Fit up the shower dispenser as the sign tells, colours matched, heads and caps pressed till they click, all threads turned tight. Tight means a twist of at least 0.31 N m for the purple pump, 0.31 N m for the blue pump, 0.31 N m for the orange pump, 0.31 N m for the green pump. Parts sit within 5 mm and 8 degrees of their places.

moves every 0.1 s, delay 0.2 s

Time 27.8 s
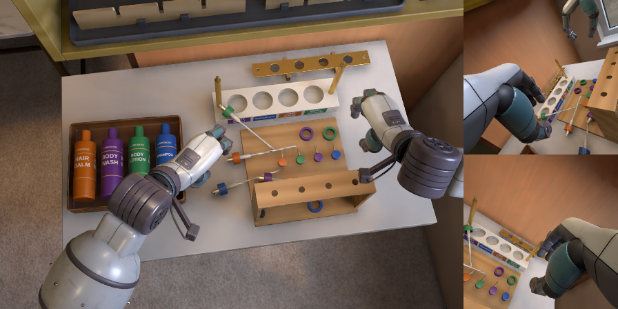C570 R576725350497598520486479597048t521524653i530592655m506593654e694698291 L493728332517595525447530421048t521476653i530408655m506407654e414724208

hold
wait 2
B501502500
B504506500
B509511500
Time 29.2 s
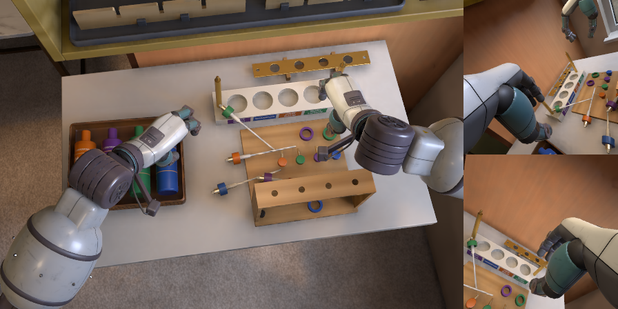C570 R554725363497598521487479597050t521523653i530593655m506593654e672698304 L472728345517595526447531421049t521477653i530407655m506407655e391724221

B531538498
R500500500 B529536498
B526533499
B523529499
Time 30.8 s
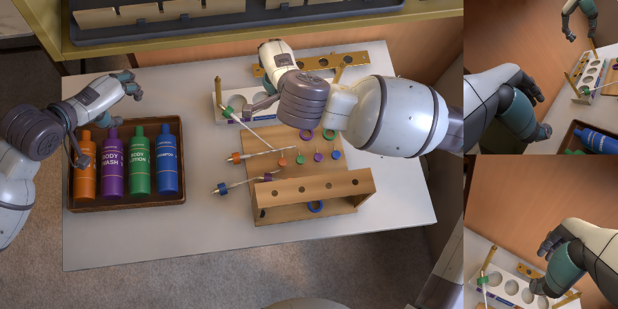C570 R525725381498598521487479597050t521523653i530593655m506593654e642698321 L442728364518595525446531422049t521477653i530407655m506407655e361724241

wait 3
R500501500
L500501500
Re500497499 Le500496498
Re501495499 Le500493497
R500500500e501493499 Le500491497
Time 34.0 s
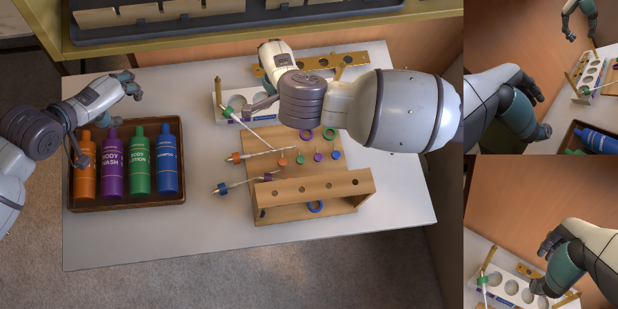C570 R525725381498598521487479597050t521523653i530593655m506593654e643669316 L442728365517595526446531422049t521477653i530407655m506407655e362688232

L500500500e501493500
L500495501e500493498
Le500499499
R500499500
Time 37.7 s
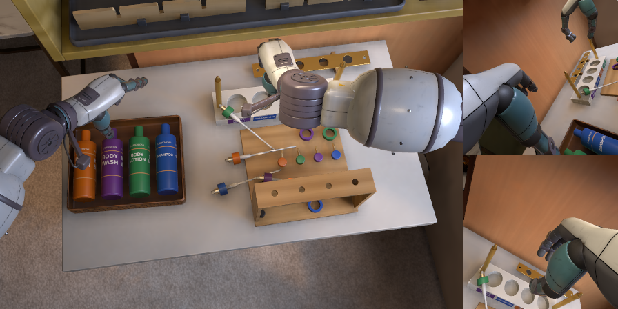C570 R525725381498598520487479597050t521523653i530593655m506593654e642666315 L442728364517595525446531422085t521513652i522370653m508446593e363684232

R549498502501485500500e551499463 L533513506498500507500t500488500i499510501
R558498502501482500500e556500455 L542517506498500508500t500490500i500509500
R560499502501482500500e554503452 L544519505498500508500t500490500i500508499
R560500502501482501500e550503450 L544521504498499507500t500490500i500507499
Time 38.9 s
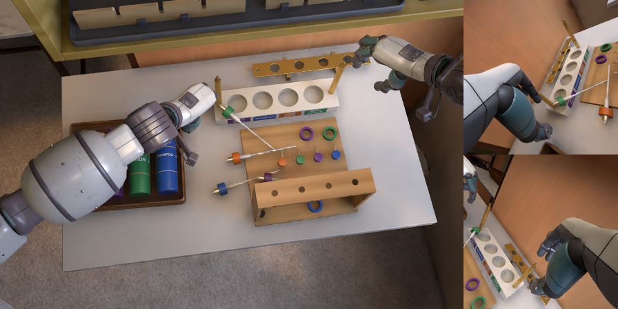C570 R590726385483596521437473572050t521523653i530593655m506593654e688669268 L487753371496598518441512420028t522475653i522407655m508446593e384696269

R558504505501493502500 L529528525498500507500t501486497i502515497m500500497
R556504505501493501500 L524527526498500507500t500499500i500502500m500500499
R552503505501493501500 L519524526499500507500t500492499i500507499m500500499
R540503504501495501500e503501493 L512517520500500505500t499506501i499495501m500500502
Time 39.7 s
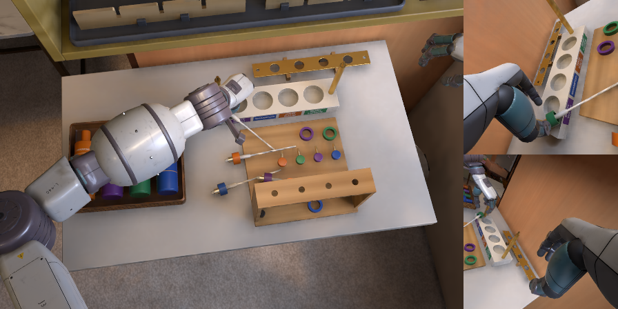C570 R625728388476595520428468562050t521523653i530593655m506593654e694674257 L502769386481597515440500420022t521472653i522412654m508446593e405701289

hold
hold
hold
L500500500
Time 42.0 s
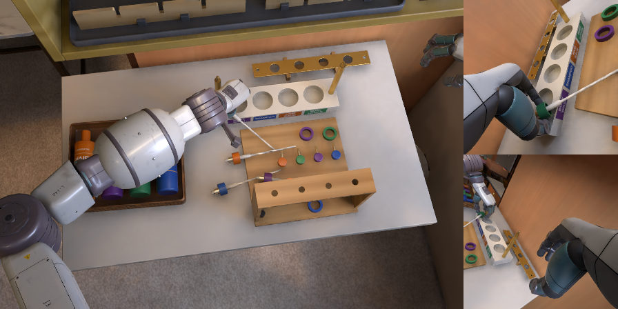C570 R625728388476595520428469562050t521523653i530593655m506593654e694674257 L500779388482597514440500420016t522468653i523417655m508446593e406706289

Lt501491498i501509498m500500497
Lt501485496i502514496m500501496
Lt501484496i502515496m500500496
Lt501484496i502516496m500500496
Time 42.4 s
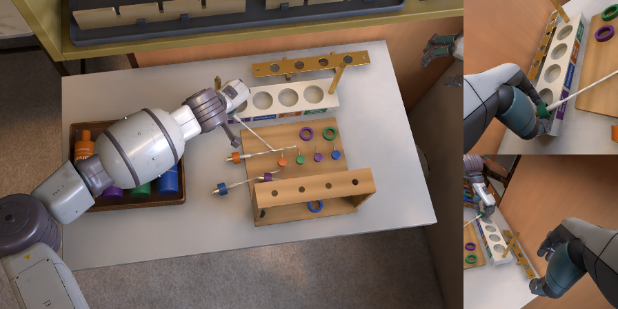C570 R625728388476595520428469562050t521523653i530593655m506593654e694674257 L500779388482597514440500420015t522467653i523418655m509446592e406706289

Lm500500496
Lm500500496
Lm500500496
hold
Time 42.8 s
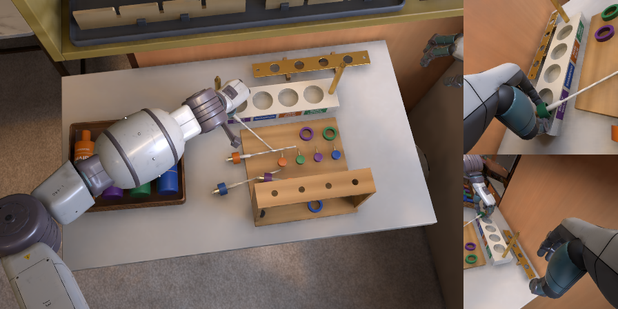C570 R625728388476595520428469562050t521523653i530593655m506593654e694674257 L500779388482597514440500420013t521466653i523419655m509446586e406706289

L500500500500498500500m500500496
L500500500500496500500
L500498499500493500500
L500496498500490500500t502484496m500499498
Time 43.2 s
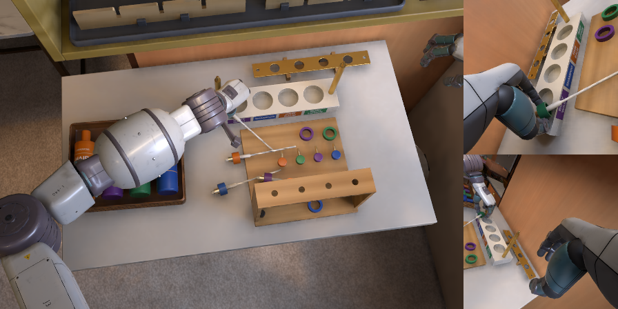C570 R625728388476595520428469562050t521523653i530593655m506593654e694674257 L500779388481597514440500420013t521466653i523419655m509446582e406706289

L500489497500489500500
L499481494500490500500
L499475493500493500500e496489502
L499477493500495501500
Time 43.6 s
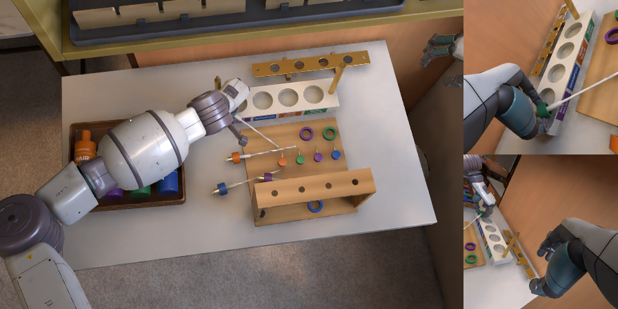C570 R625728388476595520428469562050t521523653i530593655m506593654e694674257 L500778387480597511450500413014t521466653i523419655m509445579e407707289

L500485495
L500492498
hold
hold
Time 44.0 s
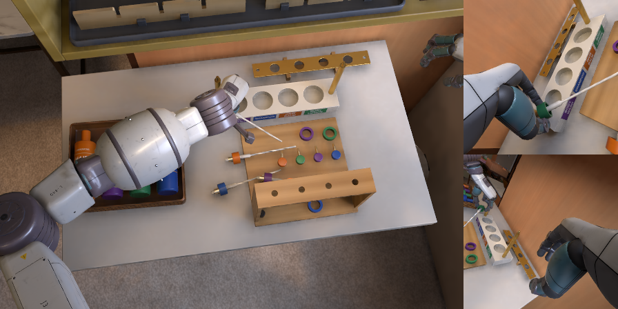C570 R625728388476595520428469562050t521523653i530593655m506593654e694674257 L499768384479597510457500409014t521466653i523419655m509445579e405703289

hold
L503494496500497500500
L505487491500494501500
L508475483500489502500
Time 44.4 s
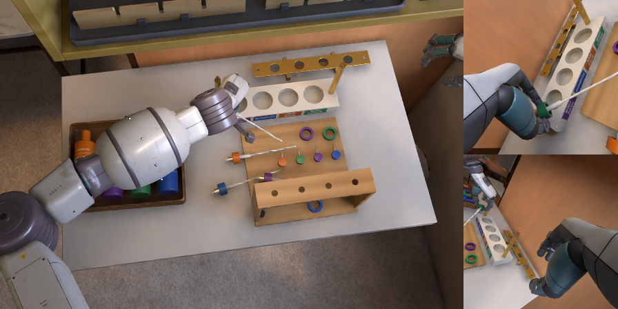C570 R625728388476595520428469562050t521523653i530593655m506593654e694674257 L499768384479597510458500409014t521466653i523419655m509445579e405703289

L509467478499485503500e507486509
L505460479499482503500e508482510
L496457485499481502500e506480509
L482459496499482502500e500481505
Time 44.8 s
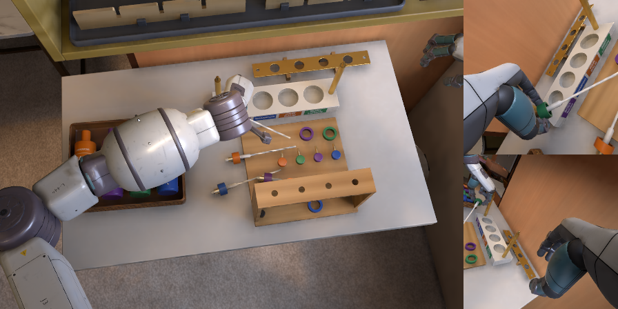C570 R625728388476595520428469562050t521523653i530593655m506593654e694674257 L502756376475597505476499403014t521466653i523419655m509445579e408699292

L470462507500483501500e495481501
L460468518500486500500e490483496
L456473524500488499500e487485493
L454478526500490499500e487488492
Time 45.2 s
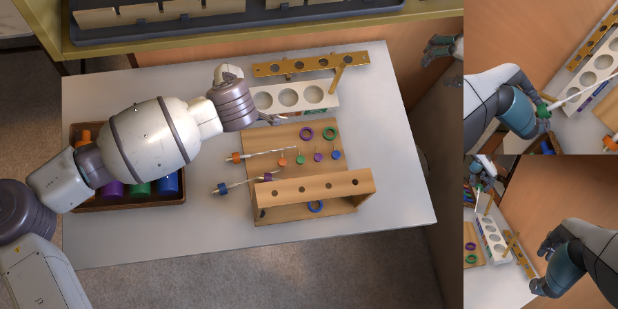C570 R625728388476595520428469562050t521523653i530593655m506593654e694674257 L492740377474597499499499400014t521466653i523419655m509445579e406692292

L455480527501491499500e489489493
L454484528502491499500e490492493
L453490529502490499500e491495493
L453500529502490498500e493501494
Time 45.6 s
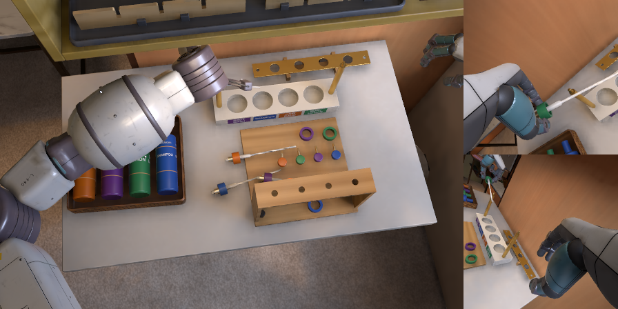C570 R625728388476595520428469562050t521523653i530593655m506593654e694674257 L476733387476597497511499401014t521466653i523419655m509445579e402688290

L455512528502490497500e494505494
L461528524502490496500e495513494
L467538521502491496500e498517495
L476548516502493496500e500523495
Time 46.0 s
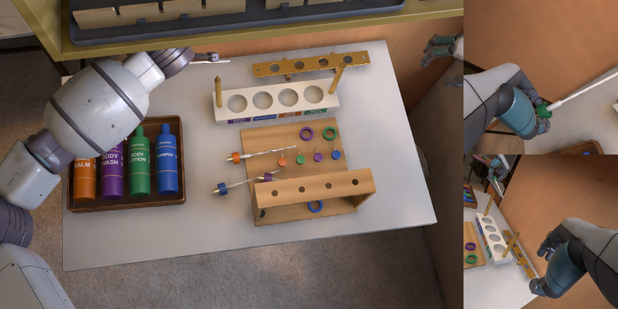C570 R625728388476595520428469562050t521523653i530593655m506593654e694674257 L456736399481598495527501404014t521466653i523419655m509445579e399689287

L483551512503494496500e501524495
L489556508502495496500e503526496
L492557506502495496500e504527496
L494555506502496496500e505526497
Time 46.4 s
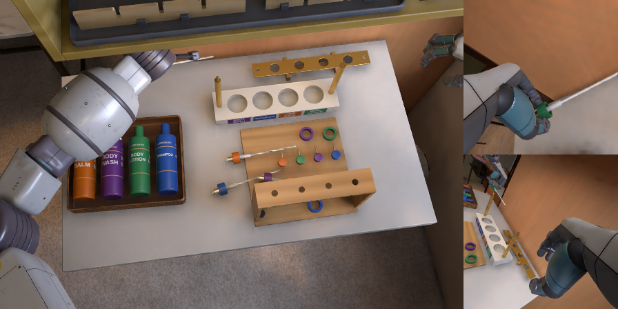C570 R625728388476595520428469562050t521523653i530593655m506593654e694674257 L448753404487599496535500406014t521466653i523419655m509445579e399696286

L494551505502496497500e506524497
L495539504502497498500e505518498
L497525503501498498500
L499512501
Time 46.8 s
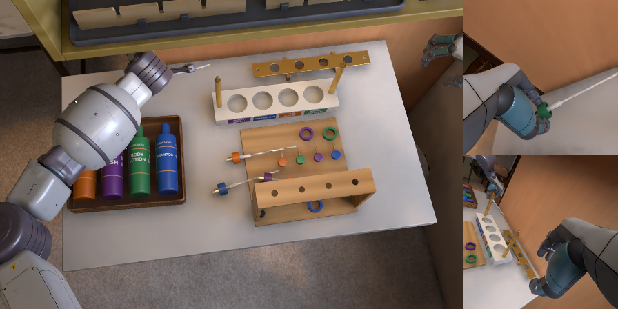C570 R625728388476595520428469562050t521523653i530593655m506593654e694674257 L445774407492600496541500409014t521466653i523419655m509445579e401706285

L500505500
L501500500501500500500
hold
hold
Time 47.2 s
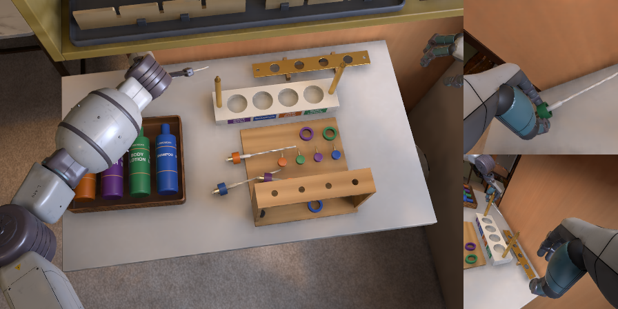C570 R625728388476595520428469562050t521523653i530593655m506593654e694674257 L445779407493600497542500409014t521466653i523419655m509445579e402709285

hold
L499507499t503484496m500499500
L498514498
L498520497
L498520498
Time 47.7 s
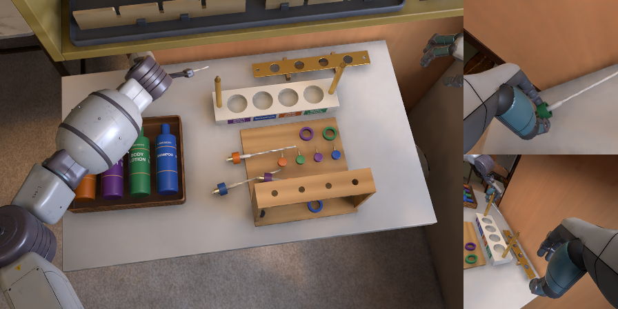C570 R625728388476595520428469562050t521523653i530593655m506593654e694674257 L444781407493600497542500409014t522466653i523419655m509444579e402710284

L499518499
L500513500
hold
hold
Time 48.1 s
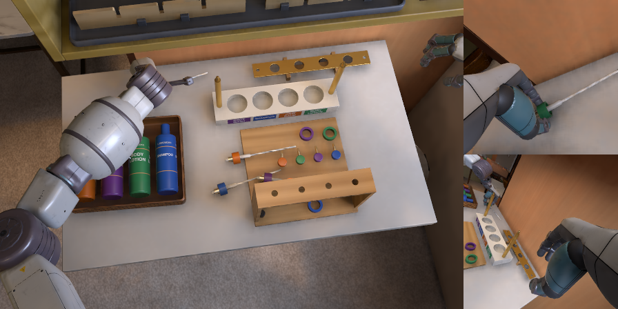C570 R625728388476595520428469562050t521523653i530593655m506593654e694674257 L444788406493600497542500409014t522466653i523419655m509444579e403713283

hold
L499500499
hold
Lt501492498i501508498
Lt499500500i500501500
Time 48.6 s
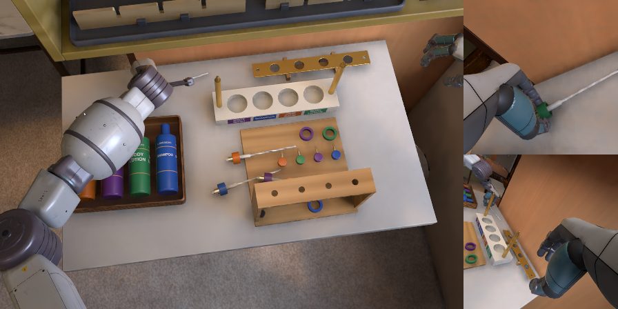C570 R625728388476595520428469562050t521523653i530593655m506593654e694674257 L444789406493600497542500409014t522466653i523419655m509444579e403714283

Lt500501500i500499500
hold
Lt501500500i500499500
Lt500501500
Lt500505500i499495500m500500501
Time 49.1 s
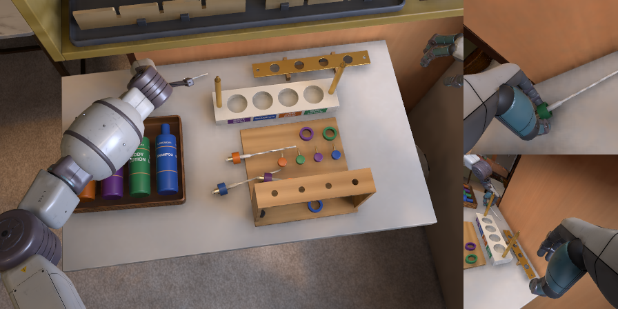C570 R625728388476595520428469562050t521523653i530593655m506593654e694674257 L444789406493600497542500409017t522468653i523417655m509444579e403714283

Lt500509500i499491500m500501506
Lt499506500i499493500m500500507
Lm500500507
Lm500500507
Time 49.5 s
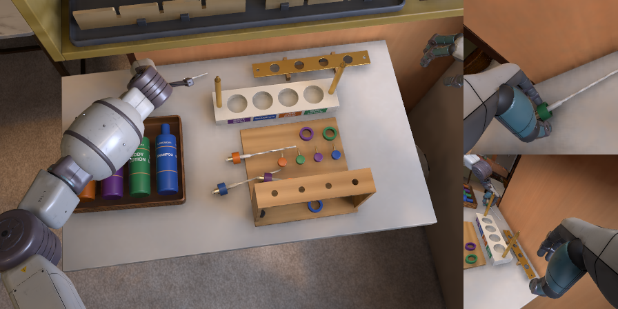C570 R625728388476595520428469562050t521523653i530593655m506593654e694674257 L444789406493600497542500409026t522474653i522410655m509445582e403714283

Lm500500503
Lm500500503
Lt500499500m500501503
hold
hold
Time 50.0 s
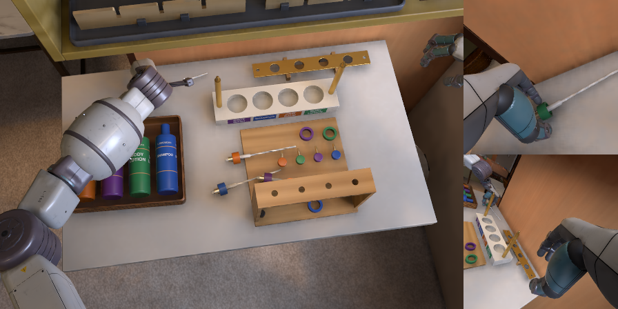C570 R625728388476595520428469562050t521523653i530593655m506593654e694674257 L444789406493600497542500409029t521476653i522408655m509445590e403714283

L500497500m500500501
L500490500e497493501
L499481500500503499500e493488499
L498475498499507498500e488485495
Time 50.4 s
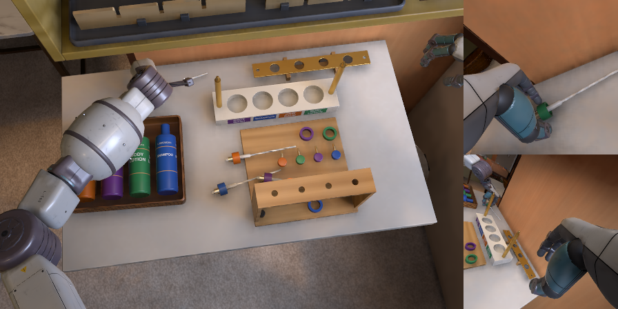C570 R625728388476595520428469562050t521523653i530593655m506593654e694674257 L444788406493600497542500409027t522475653i522408655m509446592e403713283

L495477495499512498500
L494485493498516497500
L493493492498518496500
L493496493498519496500
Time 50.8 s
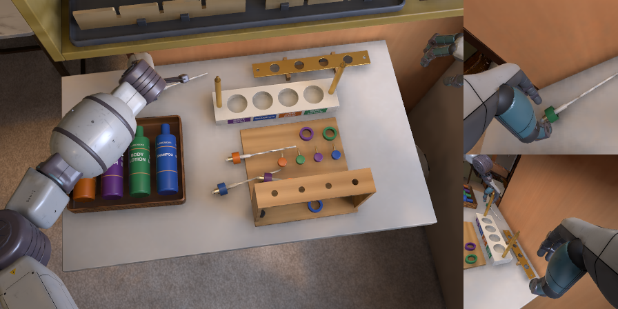C570 R625728388476595520428469562050t521523653i530593655m506593654e694674257 L443780406495600497534499406027t522475653i522408655m509446593e399709282

L493499493498519496500
L493498493498520496500
L493499493497520496500
L492498493497519496500e492494493
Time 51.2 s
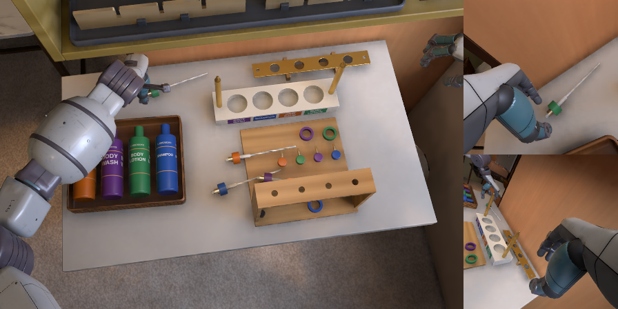C570 R625728388476595520428469562050t521523653i530593655m506593654e694674257 L441778402498600495508495400027t522475653i522408655m509446593e393707276

L493498493498519495500e493495494
L492498492498519495500
L491500491498519496500
L491499491498519496500
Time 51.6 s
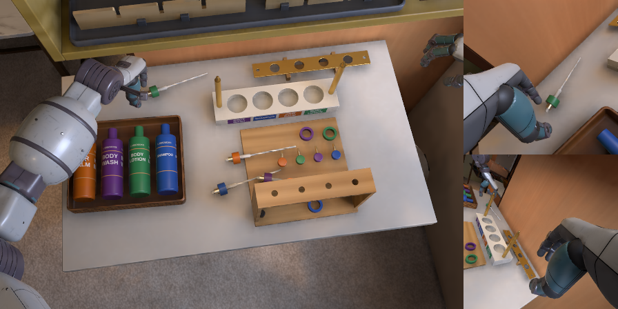C570 R625728388476595520428469562050t521523653i530593655m506593654e694674257 L438777399501600492481492402027t522475653i522408655m509446593e390705273

L490499490497519496500
L489499489497519496500
L489499488497519496500
L488499487498520496500
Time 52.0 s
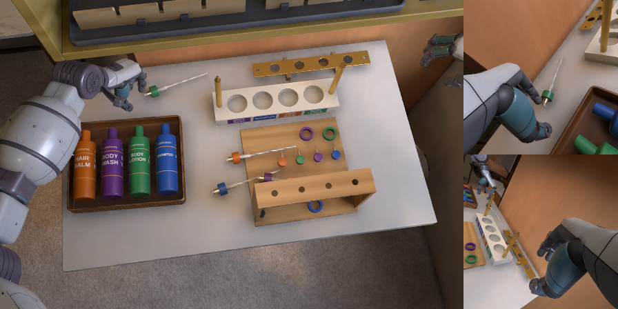C570 R625728388476595520428469562050t521523653i530593655m506593654e694674257 L435776395504599488455492411027t522475653i522408655m509446593e389706272

L488498487498520497500
L488499487497519497500
L489498488497519496500e507499509
L489499488497519496500e509498511
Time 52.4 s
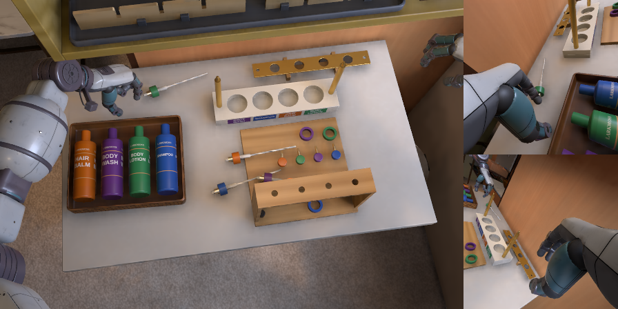C570 R625728388476595520428469562050t521523653i530593655m506593654e694674257 L430776389505599484430493429027t522475653i522408655m509446593e390708272

L488498488497520497500e510498513
L490498488497520497500e513499515
L490499489497519497500e514499516
L490498490497519497500
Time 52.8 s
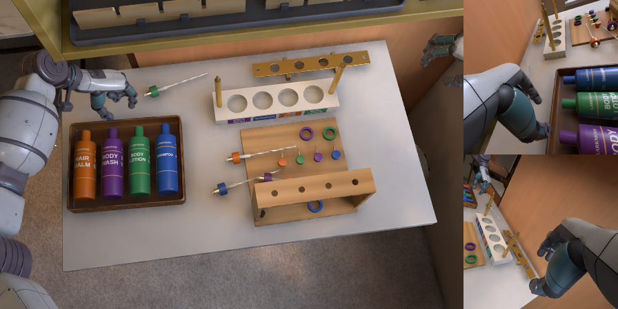C570 R625728388476595520428469562050t521523653i530593655m506593654e694674257 L425775384506598480413495451027t522475653i522408655m509446593e393708277

L490499489497519498500
L491500489497519498500
L492499491497516498500
L494499494497512499500
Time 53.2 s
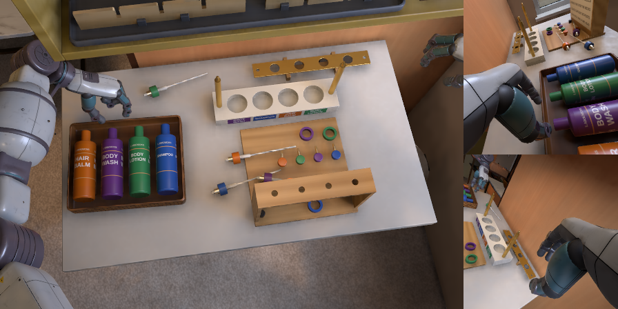C570 R625728388476595520428469562050t521523653i530593655m506593654e694674257 L421774380505597476403499476027t522475653i522408655m509446593e399707282

L496499496498507500500
hold
hold
hold
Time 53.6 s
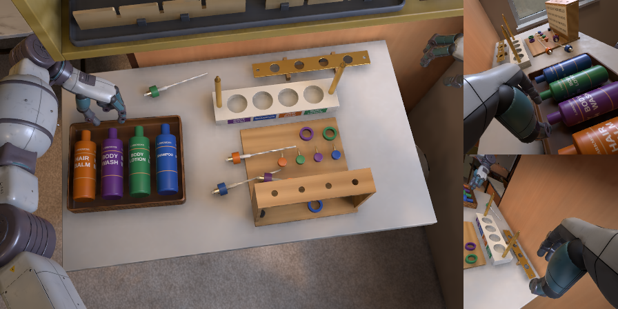C570 R625728388476595520428469562050t521523653i530593655m506593654e694674257 L419774377503596473400501490027t522475653i522408655m509446593e402707286

hold
hold
L500508498t500497500i501505500
L500515496t500495500i501507500
L500523494
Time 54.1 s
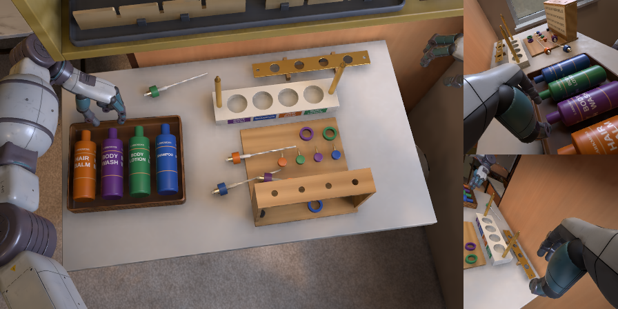C570 R625728388476595520428469562050t521523653i530593655m506593654e694674257 L419774377503596473400500491026t522474653i522409655m509446593e403707286

L500523494t500499500
L501521494t500494499i501507498m500500498
L501515496t500498500i500500499m499500500e499504497
L500507498i500498500m500500501
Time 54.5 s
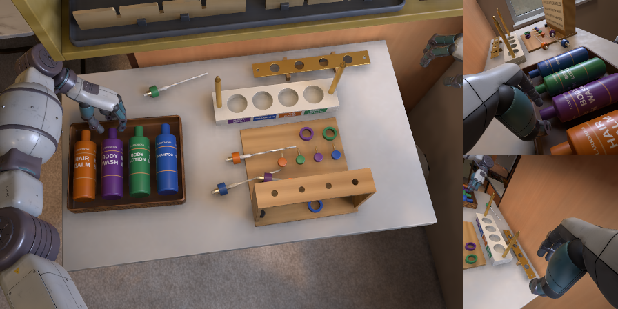C570 R625728388476595520428469562050t521523653i530593655m506593654e694674257 L419784374503596472400500491018t522470653i523417655m509446592e403712284

hold
hold
hold
Lt500497500i500502500
Lt500495500i500504500
